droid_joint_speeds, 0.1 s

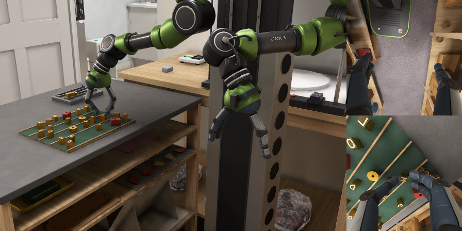R joints 81 -25 100 33 -53 117, 158 -445 51, -5 3 -100, -83 55 6, 22, tips 0 -20 146, 12 19 146, -12 19 147. L joints -35 -32 118 -34 -109 -60, 224 190 138, 0 0 -100, 0 100 0, 126, tips 0 75 145, 12 -74 147, -12 -74 147. Torso joints 838. Base. Camera 955 643 533, -69 -63 -36, -68 74 0

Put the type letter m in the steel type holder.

[0.01, 0.06, -0.20, 0.07, 0.11, -0.11, 0.87, 0.000, 0.043, 0.000, 0.000, -0.044, -0.006, 0.000, -0.044, 0.001, 0.00, 0.00, 0.00, 0.00, 0.00, 0.00, 0.00, 0.000, 0.000, 0.000, 0.000, 0.000, 0.000, 0.000, 0.000, 0.000, 0.000, 0.000, 0.000, 0.00]
